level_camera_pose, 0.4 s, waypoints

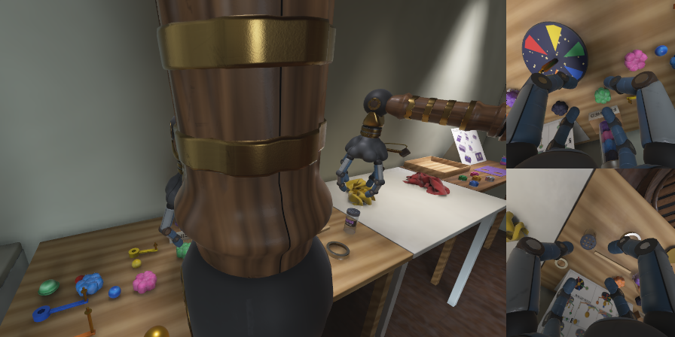R 379 315 758, -1 100 8, -95 2 -33, 90, tips 0 -55 179, 55 0 179, 0 55 179, -55 0 178. L -145 379 537, -1 100 5, -64 3 -77, 71, tips 0 46 179, 45 0 179, 0 -45 179, -46 0 179. Base. Camera 516, 1 33 94, 100 -4 0
R595579439499600508405502467090t500500500i500500500m500500500r500500500 L464595384499600505436503423071t500500500i500500500m500500500r500500500 B500500500

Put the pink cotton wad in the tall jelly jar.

R595579439500600509405502468090 L434601371500600500440500420072i499500500
